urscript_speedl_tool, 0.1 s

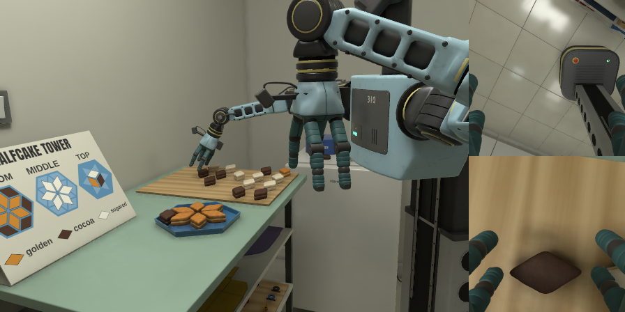R -157 354 1532, -47 87 11, 23 1 97, 81, tips 19 -49 131, 19 49 131, -19 49 131, -19 -49 131. L 120 148 566, 0 100 0, -12 0 99, 112, tips 19 66 131, 19 -66 131, -19 -66 131, -19 66 131. Base. Camera 419, -1 21 98, 100 4 0

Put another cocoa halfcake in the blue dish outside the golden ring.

speedl(in_tool([-0.019, -0.002, 0.037, 0.00, 0.00, 0.00]), a=5) # right
rq_move(69) # right
set_thumb([0.000, 0.000, 0.000]) # right
set_index([0.000, 0.000, 0.000]) # right
set_middle([0.000, 0.000, 0.000]) # right
set_ring([0.000, 0.000, 0.000]) # right
speedl(in_tool([0.000, 0.000, 0.000, 0.00, 0.00, 0.00]), a=5) # left
rq_move(0) # left
set_thumb([0.000, 0.000, 0.000]) # left
set_index([0.000, 0.000, 0.000]) # left
set_middle([0.000, 0.000, 0.000]) # left
set_ring([0.000, 0.000, 0.000]) # left
set_base([0.000, 0.000, 0.00])
